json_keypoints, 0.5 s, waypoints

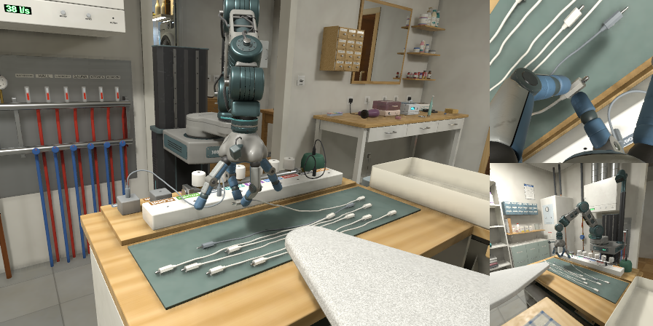R 557 -148 888, 0 0 -100, -100 -4 0, 8, tips 0 -14 157, 111 0 148, 0 13 157, -112 0 147. Base. Camera 1155 -541 1180, -80 53 -28, 54 84 4
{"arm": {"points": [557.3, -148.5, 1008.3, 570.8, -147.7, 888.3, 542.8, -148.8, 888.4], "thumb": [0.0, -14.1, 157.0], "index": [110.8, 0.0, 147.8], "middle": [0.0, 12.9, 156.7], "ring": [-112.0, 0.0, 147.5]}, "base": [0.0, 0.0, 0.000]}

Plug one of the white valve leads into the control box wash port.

{"arm": {"points": [501.7, -115.4, 1046.9, 488.4, -108.5, 927.5, 469.2, -104.6, 931.5], "thumb": [0.0, -12.1, 156.3], "index": [111.6, 0.0, 147.6], "middle": [0.0, 10.5, 155.6], "ring": [-111.2, 0.0, 148.0]}}
